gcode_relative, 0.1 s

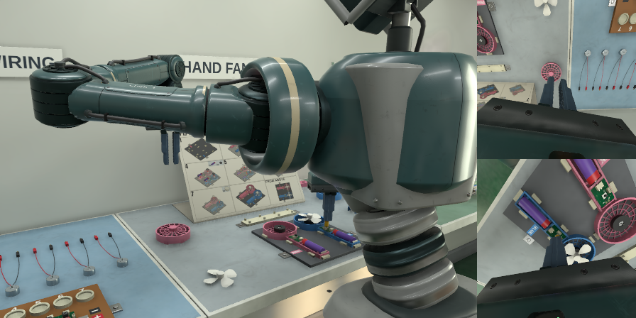R 344 -87 57, 0 0 -100, 25 97 0, 0. L 380 328 232, 1 0 -100, 0 100 0, 12. Base. Camera -486 440 417, 93 -30 -21, -31 -95 1

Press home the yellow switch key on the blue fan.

T1 G91 G1 X0.0 Y0.0 Z-3.0 A0.0 B0.0 C0.0 S0.2
